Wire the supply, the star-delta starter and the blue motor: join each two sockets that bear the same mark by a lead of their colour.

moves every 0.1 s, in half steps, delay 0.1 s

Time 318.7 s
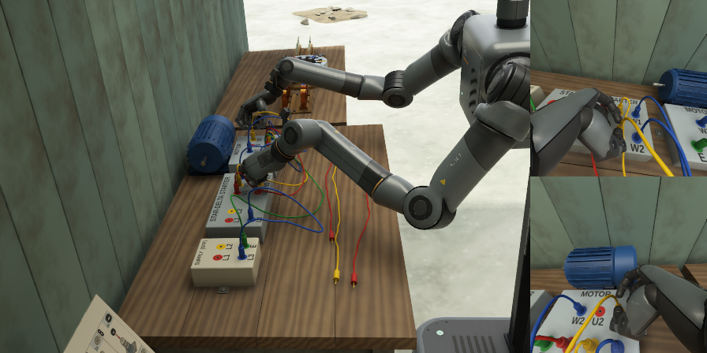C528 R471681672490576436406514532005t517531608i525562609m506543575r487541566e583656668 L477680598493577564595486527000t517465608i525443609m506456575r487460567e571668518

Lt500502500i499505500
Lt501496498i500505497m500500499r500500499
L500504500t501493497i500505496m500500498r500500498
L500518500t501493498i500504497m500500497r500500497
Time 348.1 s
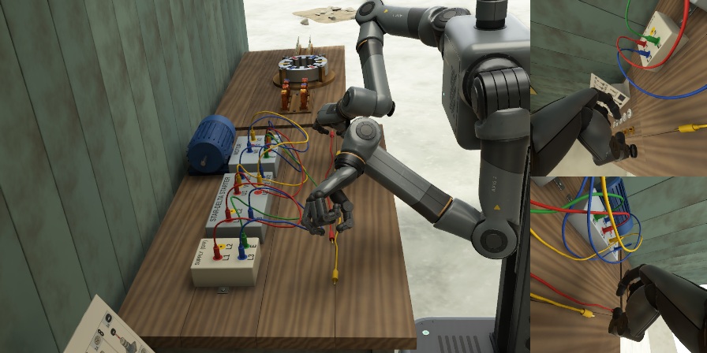C528 R534682653522579557416485553011t517528607i526565609m506544574r487540567e570607692 L518670500510576436592517534012t517474608i526434609m506456575r487460567e604681508

R516542517529504491500e429474426 L500586500475496498500
R508534508521504493500e449496440 L500574500487498499500
R505524503512502497500e471506466 L500552502496500499500
R502514501504500499500e488506482 L500532502
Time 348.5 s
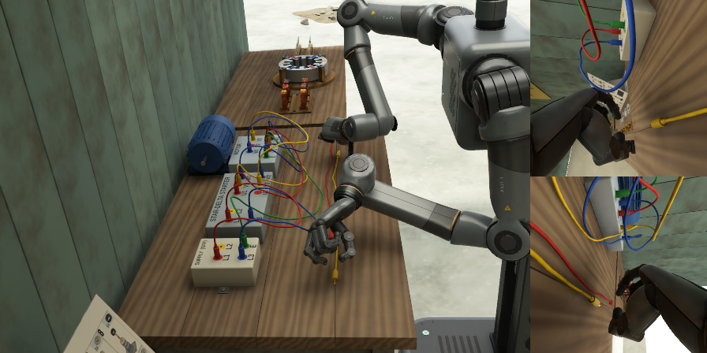C528 R537690657527565571417479551011t517528607i526565609m506544574r487540567e555602677 L518687500513564424592521534012t517474608i526434609m506456575r487460567e611680505

R502506500 L502514500
hold
L500502500
R500500500
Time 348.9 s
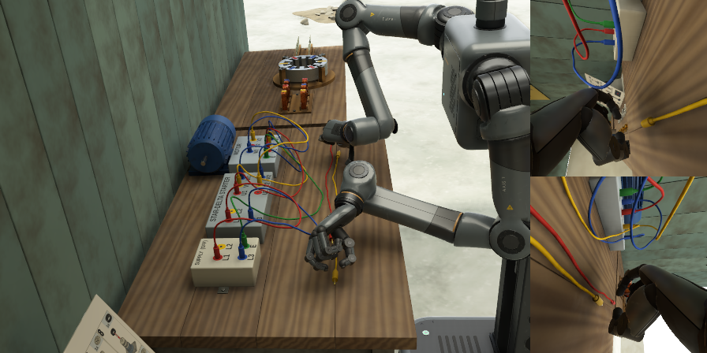C528 R538691657527564571417478551011t517528607i526565609m506544574r487540567e553602675 L518690500513564424592521533012t517474608i526434609m506456575r487460567e612680505

hold
L500498500
hold
R500500500
hold
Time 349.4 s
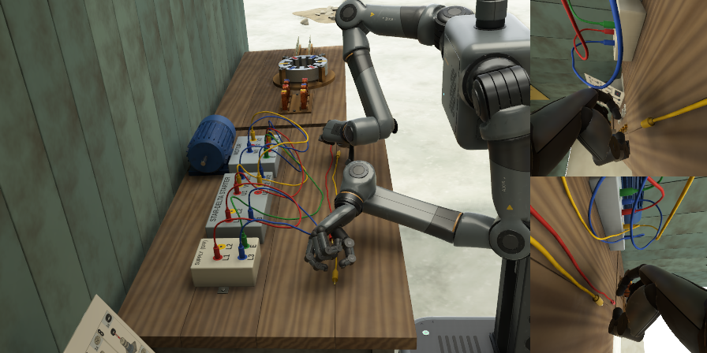C528 R538691657527565571417479551011t517528607i526565609m506544574r487540567e553602675 L518690500513564424592521533012t517474608i526434609m506456575r487460567e612680505

L498498500
hold
L500500498
L501502498
R500502500 L502508500
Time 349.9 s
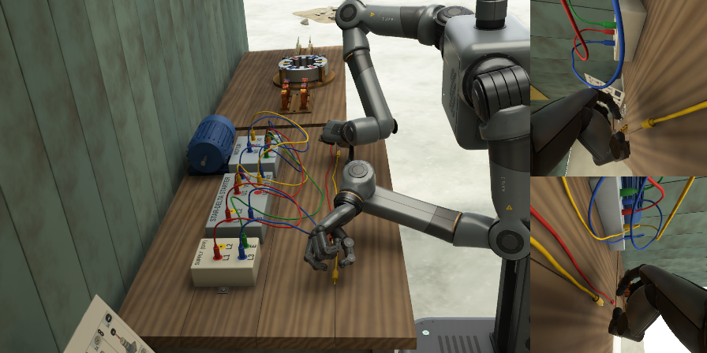C528 R538692657527565571417479551011t517528607i526565609m506544574r487540567e553602675 L518690500513564424592521533012t517474608i526434609m506456575r487460567e612680505

R500506500 L502518500
R500510500 L502528500
R500514500 L502534501
R500518500501500498500 L504532507
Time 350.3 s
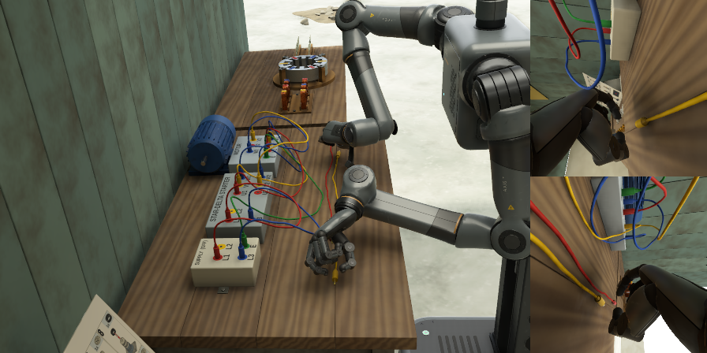C528 R537693657527565571417479551011t517528607i526565609m506544574r487540567e553603675 L518693500513564424592521533012t517474608i526434609m506456575r487460567e613680505

R498522500 L503524514
R498524500 L502514518
R500526500 L503504522
R500524500 L503504522
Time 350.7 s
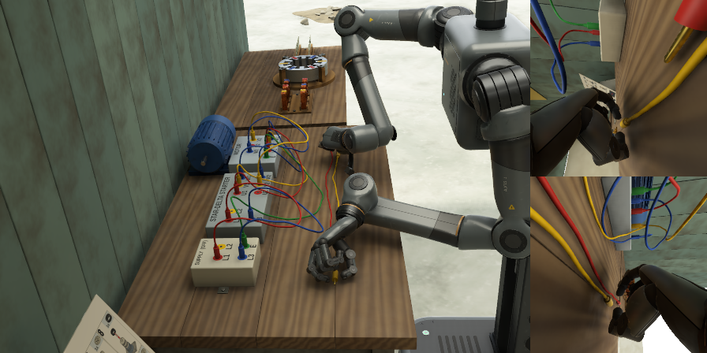C528 R537697657528564572417479551011t517528607i526565609m506544574r487540567e552607673 L518699502513564424592521533012t517474608i526434609m506456575r487460567e614680506

R500518500 L502508518
R500514500 L502512508
R500510500 L500514502
hold
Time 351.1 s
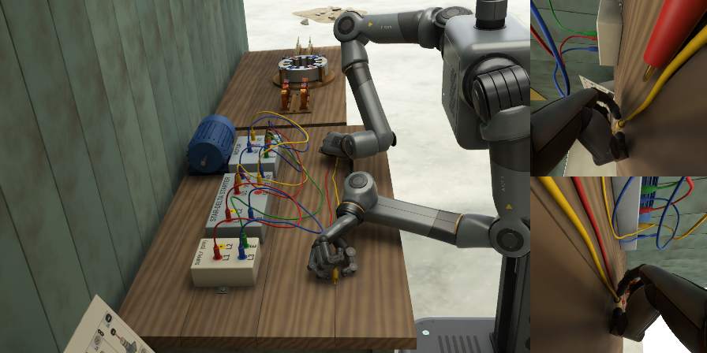C528 R537701657528564572417479551011t517528607i526565608m506544574r487540567e551610672 L519700506513564424592521533012t517473608i526434609m506456575r487460567e613681508

R500510500i500499501
Rt501499501
hold
Lt502502501
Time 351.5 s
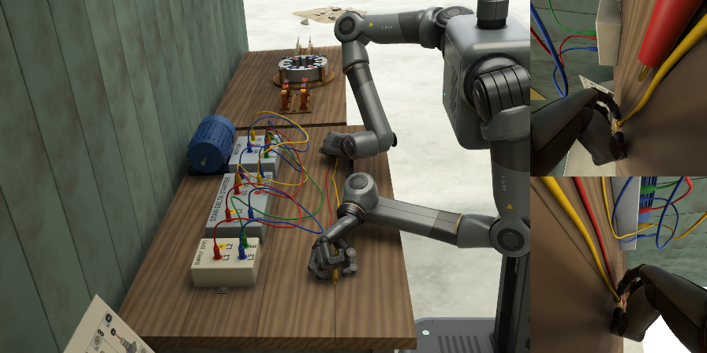C528 R537701657527564572417478551010t517528607i526566609m506544574r487540567e551610672 L519701506512564424592521533011t516473607i526434609m506456575r487460567e613681508

R500506500t501504501i500500501 L500504498t501496501i499505500
R500502500 L500498500t501496500
R500500500i500501500 L498496499i500505500
R500500500500498498500t500502500 Li499505500
L500498500t500499500i499505500
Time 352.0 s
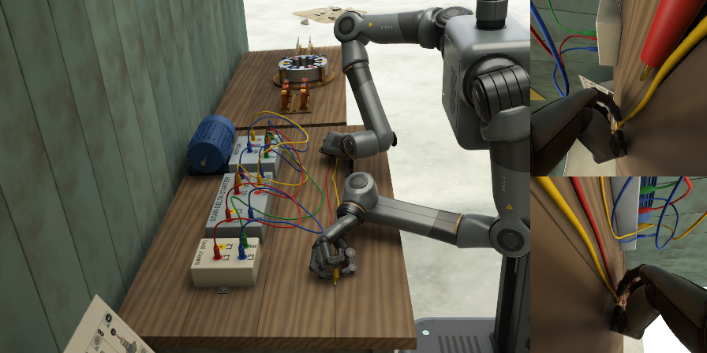C528 R537701657528564572417478551007t517532608i526566609m506544574r487540567e552610672 L519700506513564424592521533005t517469608i525438609m506456575r487460567e613681508

Rt500498499 Lt500499500i499505500
Rt500498499i500497500r500500499 Lt500497500i499506499
R500502500t500499500i500498500r500501500 Lt501500499i500502498
R500504500t500503500i500495500r500501500 L500502500t501497498i500503497m500500497r500500498
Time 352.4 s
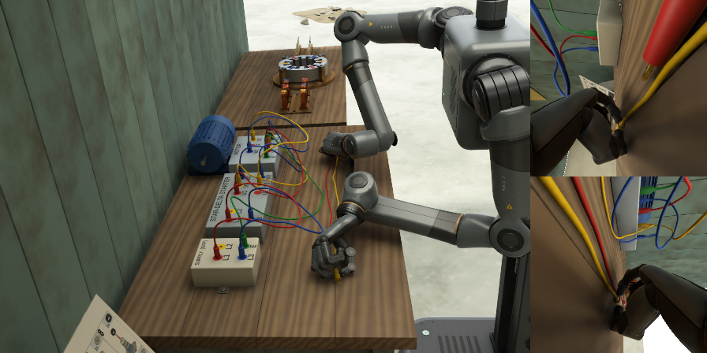C528 R537701657527564572416479551008t517531607i526566609m506544574r487540567e552610672 L519700506513564424592521533002t517468608i525443610m506456575r487460567e614681508

R500506500r500500501 L500504500t501494497i499505496r500500497
Ri500500501 L500504500m500500497
Ri500501500 Lt501494498m500500497r500500497
Li500506497m500500497r500500497
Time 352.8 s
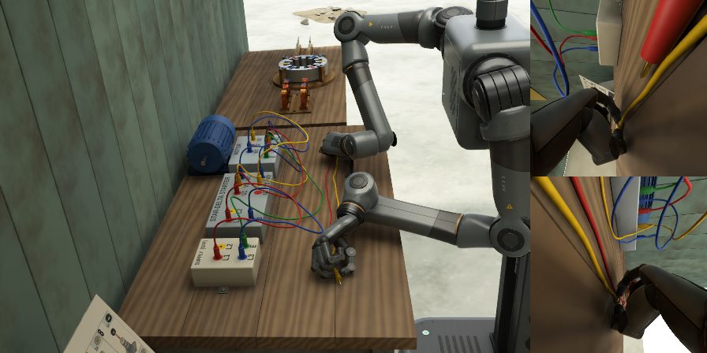C528 R537701657527564572417478551004t517534607i526564609m506544574r487540567e551610672 L519700506513564424592521533001t517468606i525444608m506456572r487460564e614681508

Rt500497500i500498499r500500499 Lt502492498i500508497m500500497
Rt500500499i499495499m500500499r500500498 Lm500500497r500500497
Rt500503500i500500501m500500501r500500499 Lm500500497
Rt500503500i500501500
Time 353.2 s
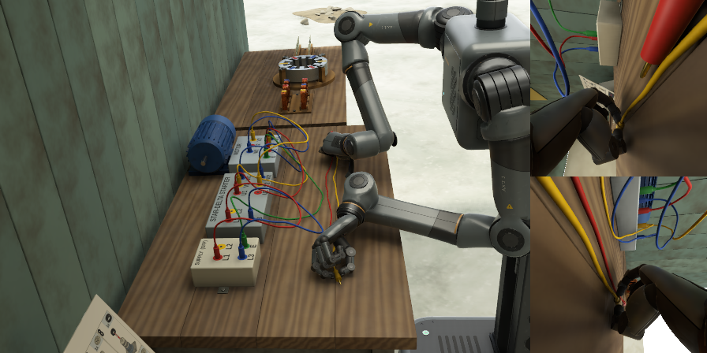C528 R537701657527564572417478551005t517533607i526565609m506544574r487540566e552610672 L519700506512564424592521533001t517467607i525444609m506456569r487459561e614681508

Ri500501500r500500501 L500504498i499509495m500500497r500499497
Rt500502500
hold
Ri500500501 Lm500499498r500499499
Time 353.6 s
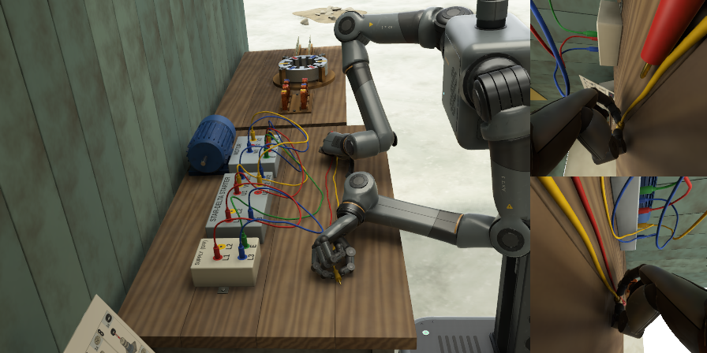C528 R537701657527564572417478551003t517536607i526565608m506544575r487540567e552610672 L519700506512564424592521533000t516467607i525444609m506456565r487459558e613681508

Rt500502501
hold
Rt500502500
Rt500502500
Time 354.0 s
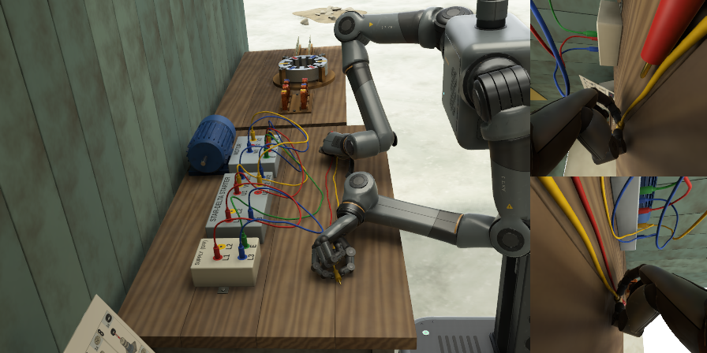C528 R537701657527564572417478551000t517538608i526565609m506544575r487540567e552610672 L519700506512564424592521533001t516467607i525444609m506455563r486458557e613681508

Rt500502499
R500506500t500502500
Rt501501498i500497499m500500499
Rt501508495i499490496m500500497r500500497
